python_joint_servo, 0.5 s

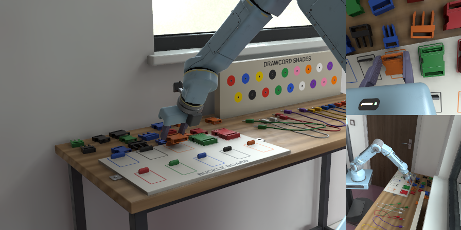R joints 32 40 26 104 -77 23 -117, 647 -149 842, 48 -17 -86, -34 -94 0, 46. Torso joints 429. Base. Camera -1 738 1160, 58 -78 -24, -80 -60 -3
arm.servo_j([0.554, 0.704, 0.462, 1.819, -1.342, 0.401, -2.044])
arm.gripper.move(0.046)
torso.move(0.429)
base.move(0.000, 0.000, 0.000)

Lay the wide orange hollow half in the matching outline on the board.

arm.servo_j([0.503, 0.720, 0.389, 1.830, -1.429, 0.345, -1.910])
arm.gripper.move(0.037)
